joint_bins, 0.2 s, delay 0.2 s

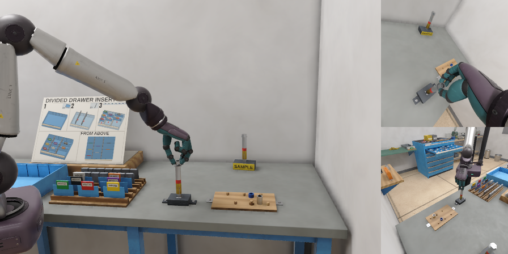R joints -7 17 -4 106 -10 22 17, 569 37 147, -1 0 -100, 100 -7 -1, 12, tips 15 33 124, 24 61 126, 6 59 125, -10 41 57, -21 41 52. Torso joints 651. Base. Camera 247 -913 473, 36 91 -21, 93 -37 -4

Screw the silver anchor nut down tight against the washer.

99 145 105 111 120 173 202 0 128 129 127 128 128 128 128 128 128 128 129 128 128 128 128 128 128 128 128
